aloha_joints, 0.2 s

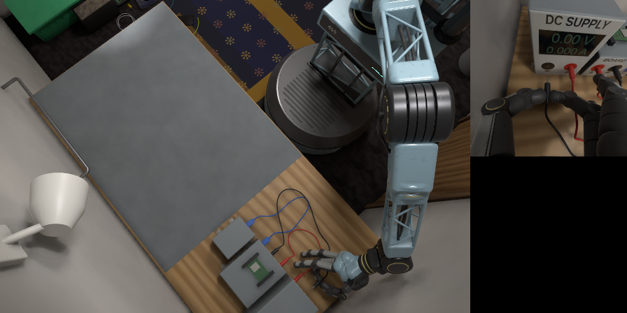R joints -35 60 20 87 85 -50 33, 752 520 49, 70 -12 -70, -10 -99 7, 3, tips 0 -16 160, 30 92 177, 0 11 161, -30 92 177. Torso joints 473. Camera 831 188 1207, -13 -14 -98, -74 67 0
[-0.606, 1.052, 0.351, 1.521, 1.489, -0.880, 0.573, 0.02, 0.000, -0.016, 0.160, 0.030, 0.092, 0.177, 0.000, 0.011, 0.161, -0.030, 0.092, 0.177, 0.473]

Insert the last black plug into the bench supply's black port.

[-0.580, 1.057, 0.371, 1.489, 1.539, -0.866, 0.492, 0.00, 0.000, -0.001, 0.149, 0.030, 0.094, 0.176, 0.000, -0.008, 0.149, -0.030, 0.094, 0.177, 0.473]
